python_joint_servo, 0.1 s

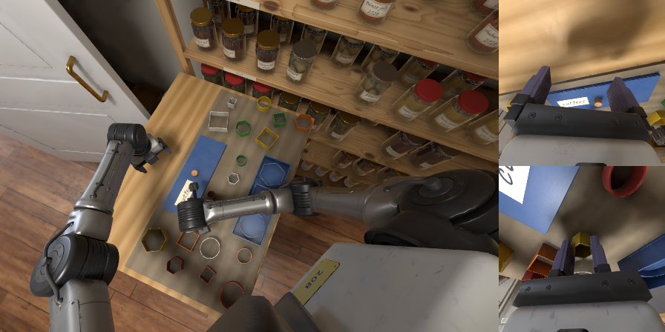R joints 17 4 -57 96 17 -102 78, 339 43 45, 0 0 -100, -31 -95 0, 29. L joints 62 5 -81 49 65 -76 45, 615 37 93, 0 0 -100, 0 -100 0, 94. Torso joints 534. Base. Camera 199 -35 795, 23 -21 -95, -67 -74 0
right.servo_j([0.299, 0.065, -0.999, 1.682, 0.295, -1.783, 1.356])
right.gripper.move(0.029)
left.servo_j([1.077, 0.089, -1.419, 0.853, 1.128, -1.327, 0.781])
left.gripper.move(0.094)
torso.move(0.534)
base.move(0.000, 0.000, 0.000)

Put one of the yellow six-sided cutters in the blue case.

right.servo_j([0.301, 0.064, -0.996, 1.698, 0.298, -1.801, 1.358])
right.gripper.move(0.016)
left.gripper.move(0.054)
